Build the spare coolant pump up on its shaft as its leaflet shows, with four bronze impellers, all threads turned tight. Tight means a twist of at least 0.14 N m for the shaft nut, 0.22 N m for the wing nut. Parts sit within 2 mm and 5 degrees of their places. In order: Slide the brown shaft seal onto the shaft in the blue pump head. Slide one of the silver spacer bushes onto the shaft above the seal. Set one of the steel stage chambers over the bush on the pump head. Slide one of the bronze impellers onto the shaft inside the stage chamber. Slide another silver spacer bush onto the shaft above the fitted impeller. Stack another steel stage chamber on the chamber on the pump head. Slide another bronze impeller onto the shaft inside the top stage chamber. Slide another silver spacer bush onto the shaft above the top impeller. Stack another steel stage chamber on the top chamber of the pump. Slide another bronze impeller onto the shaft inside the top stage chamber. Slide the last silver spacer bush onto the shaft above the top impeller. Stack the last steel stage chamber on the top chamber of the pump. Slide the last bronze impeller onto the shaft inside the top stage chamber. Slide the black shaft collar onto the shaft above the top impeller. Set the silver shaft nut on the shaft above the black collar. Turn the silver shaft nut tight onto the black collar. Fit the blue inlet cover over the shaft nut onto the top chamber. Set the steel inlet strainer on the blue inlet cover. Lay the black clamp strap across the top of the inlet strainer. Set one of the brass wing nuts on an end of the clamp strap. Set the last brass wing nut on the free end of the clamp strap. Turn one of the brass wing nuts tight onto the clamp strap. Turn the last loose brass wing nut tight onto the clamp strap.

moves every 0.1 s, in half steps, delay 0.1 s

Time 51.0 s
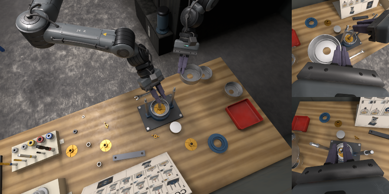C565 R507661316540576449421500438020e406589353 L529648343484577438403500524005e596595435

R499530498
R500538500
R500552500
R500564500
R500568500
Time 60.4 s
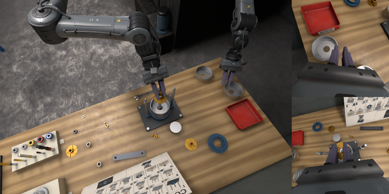C565 R507652316523576440407500464019e418585353 L595690348490577436401500516016e606603460

hold
L502500499
hold
L500500500
R500508500 L499504496
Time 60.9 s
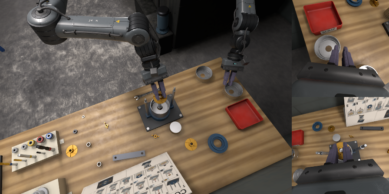C565 R507652316524576440407500464019e418585353 L596690349490577436401500516016e606603460

R500520500 L498508488
R500532500 L497518484
R500540500 L497532484
R501540502 L498538488
R498534501 L499528496
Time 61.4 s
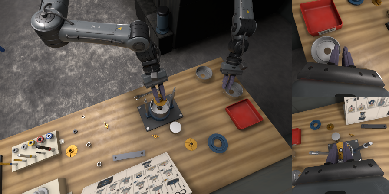C565 R507660316523576440407500464019e418590353 L596697345490577437401500516016e604607456

R498542501 L502514499
R500562500 L503506500
R500566500 L500502500
R500556500500500500500
R500540500
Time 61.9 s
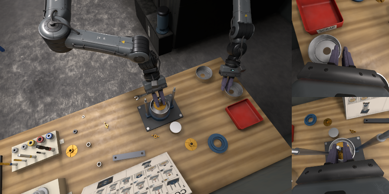C565 R507674316523577440407500464019e418596354 L596699345490577436401500516016e603608455

R500526500
R500512500
hold
hold
R500500500500500500514 L500500500500500500484
hold
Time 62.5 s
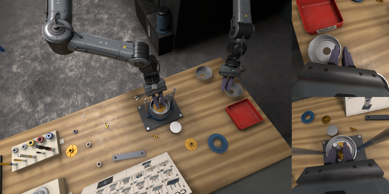C565 R507679316523577440407500464019e419599354 L596699345490577436401500516016e603608455

hold
hold
hold
hold
L500498500
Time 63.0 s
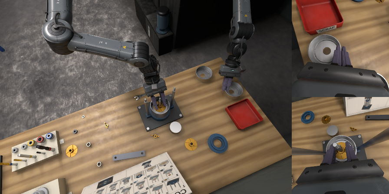C565 R507679316524576440407500464033e419599354 L596699345490577436401500516006e603608455

R498490507 L500492500
R493480516 L500482500
R485470531 L497466497e507478502
R477466544500498500500 L489456499
R464480547500496500500e465484496 L470452499499502498500
